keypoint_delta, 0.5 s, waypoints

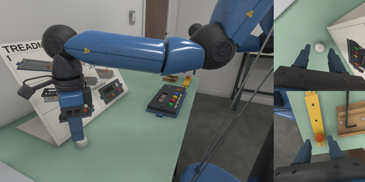R 312 273 894, 0 100 0, -91 0 42, 44. L -156 272 348, 0 100 0, -36 0 93, 49. Base. Camera 328, 1 41 91, 100 -2 0

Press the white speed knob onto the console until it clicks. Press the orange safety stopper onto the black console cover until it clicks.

R500500500 L501508501499499499498499499 B500500500
